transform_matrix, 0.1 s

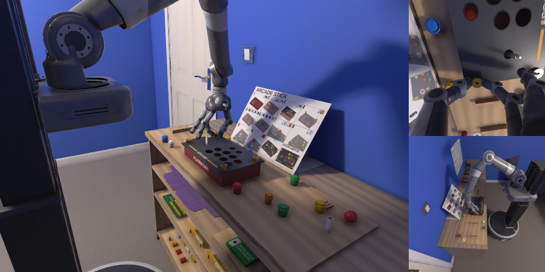R 589 159 96, -5 1 -100, -97 23 5, 18, tips 0 -21 176, 30 95 176, 0 20 177, -30 107 171. Base. Camera -5 -688 477, 49 79 -36, 85 -53 1
matrix: -0.226 -0.973 -0.048 0.589 -0.974 0.226 0.006 0.159 0.006 0.048 -0.999 0.096; gripper: 0.018; thumb: 0.000 -0.021 0.176; index: 0.030 0.095 0.176; middle: 0.000 0.020 0.177; ring: -0.030 0.107 0.171
base: 0.000 0.000 0.000

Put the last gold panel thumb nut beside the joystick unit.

matrix: -0.546 -0.837 -0.044 0.589 -0.838 0.546 0.022 0.159 0.006 0.048 -0.999 0.095; gripper: 0.003; thumb: 0.000 -0.014 0.173; middle: 0.000 0.009 0.173
